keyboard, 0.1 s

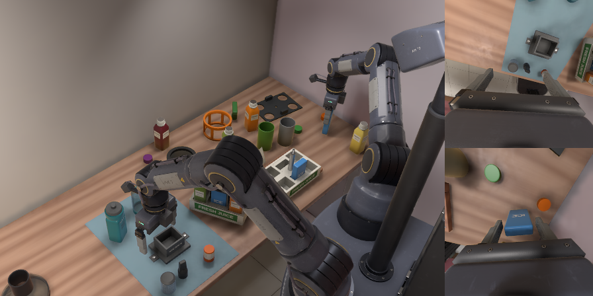R 457 1252 1536, 0 100 1, 37 -1 93, 72. L -134 1130 853, 0 100 0, 57 0 82, 110. Base. Camera 2092, 2 68 73, 100 -4 0

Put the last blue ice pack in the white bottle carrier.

R> x21
